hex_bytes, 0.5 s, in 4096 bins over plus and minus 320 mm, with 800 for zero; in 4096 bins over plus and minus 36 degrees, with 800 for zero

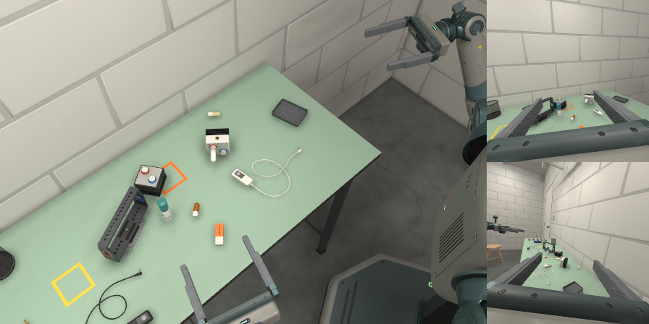R 360 822 899, -96 7 -27, -27 2 96, 128. L -68 855 322, -41 7 91, 90 -10 42, 128. Base. Camera 1099, -1 84 55, 100 1 0

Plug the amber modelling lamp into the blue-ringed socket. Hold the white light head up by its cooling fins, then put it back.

7FF8018008008008000008008008018008008000007685E596D
